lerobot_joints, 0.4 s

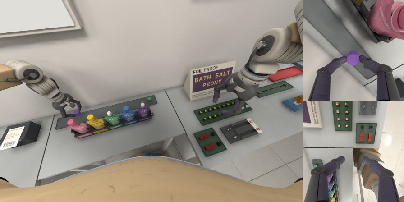R joints 122 44 -103 129 -83 23 -22, 308 -277 300, 0 -1 -100, -96 -26 0, 41, tips 0 -29 146, 0 28 147. L joints 86 57 -107 81 -69 0 94, 385 462 100, 0 1 -100, -94 35 0, 25, tips 0 20 146, 0 -21 146. Torso joints 588. Base. Head 0 55. Camera 89 1 646, 57 0 -82, 0 -100 0
{"right_j1.pos": 121.5, "right_j2.pos": 44.4, "right_j3.pos": -103.4, "right_j4.pos": 129.0, "right_j5.pos": -83.2, "right_j6.pos": 22.6, "right_j7.pos": -22.1, "right_grip.pos": 32, "right_thumb_x.pos": 0.0, "right_thumb_y.pos": -28.8, "right_thumb_z.pos": 146.3, "right_index_x.pos": 0.0, "right_index_y.pos": 28.4, "right_index_z.pos": 146.5, "left_j1.pos": 85.9, "left_j2.pos": 57.1, "left_j3.pos": -107.0, "left_j4.pos": 81.3, "left_j5.pos": -69.1, "left_j6.pos": 0.2, "left_j7.pos": 94.3, "left_grip.pos": 20, "left_thumb_x.pos": 0.0, "left_thumb_y.pos": 20.2, "left_thumb_z.pos": 145.7, "left_index_x.pos": 0.0, "left_index_y.pos": -21.2, "left_index_z.pos": 146.3, "t1.pos": 587.7, "forward.pos": 0.0, "left.pos": 0.0, "turn_left.pos": 0.0, "pan.pos": 0.1, "tilt.pos": 55.0}

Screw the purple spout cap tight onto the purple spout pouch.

{"right_j1.pos": 122.0, "right_j2.pos": 44.4, "right_j3.pos": -103.2, "right_j4.pos": 129.0, "right_j5.pos": -83.4, "right_j6.pos": 23.1, "right_j7.pos": -22.1, "right_grip.pos": 32, "right_thumb_x.pos": 0.0, "right_thumb_y.pos": -28.8, "right_thumb_z.pos": 146.4, "right_index_x.pos": 0.0, "right_index_y.pos": 29.0, "right_index_z.pos": 146.9, "left_j1.pos": 93.5, "left_j2.pos": 45.8, "left_j3.pos": -109.3, "left_j4.pos": 93.1, "left_j5.pos": -72.7, "left_j6.pos": 1.4, "left_j7.pos": 120.0, "left_grip.pos": 8, "left_thumb_x.pos": 0.0, "left_thumb_y.pos": 15.0, "left_thumb_z.pos": 143.9, "left_index_x.pos": 0.0, "left_index_y.pos": -12.7, "left_index_z.pos": 143.4, "t1.pos": 584.9, "forward.pos": 0.0, "left.pos": 0.0, "turn_left.pos": 0.0, "pan.pos": 0.1, "tilt.pos": 54.9}
